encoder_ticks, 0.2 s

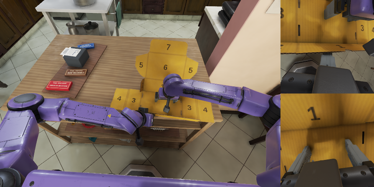R joints 79 39 82 104 -91 -86 97, 511 -113 838, 26 0 -97, 0 -100 0, 92. L joints 68 35 83 130 -127 -77 115, 384 -32 873, 45 -42 -79, -28 -90 33, 0. Torso joints 748. Base. Head 3 55. Camera 116 5 1454, 57 3 -82, 6 -100 0
2952,2487,2977,3235,1008,1069,3149,92,2823,2451,2998,3525,608,1166,3354,0,748,0,0,2048,2086,2677

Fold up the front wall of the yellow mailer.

2936,2483,2971,3221,989,1088,3136,92,2853,2472,3040,3434,708,1292,3204,0,748,0,0,2048,2086,2677
